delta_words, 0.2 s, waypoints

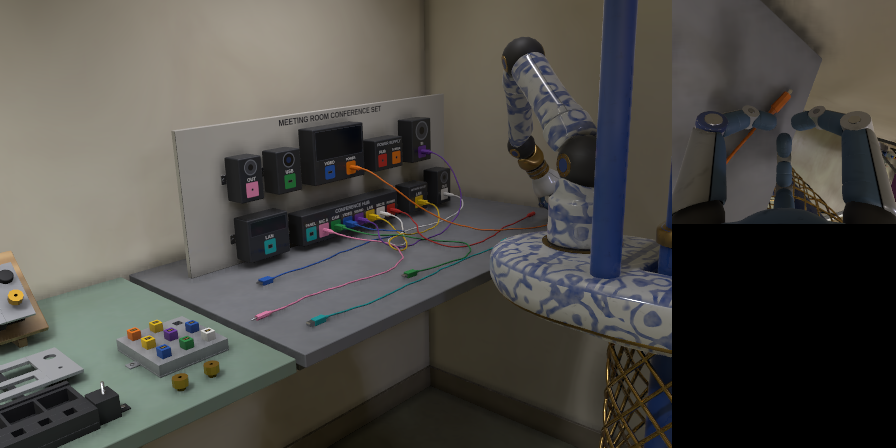R 638 489 1824, 57 81 13, 59 -30 -75, 19, tips 0 -18 132, 15 9 132, -15 9 132. Base. Camera 526, -1 26 97, 100 5 0

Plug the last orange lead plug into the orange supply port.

R right 2 down 3 away 2 ccw 1 open 1t500499500i500500500m500500500 B500500500
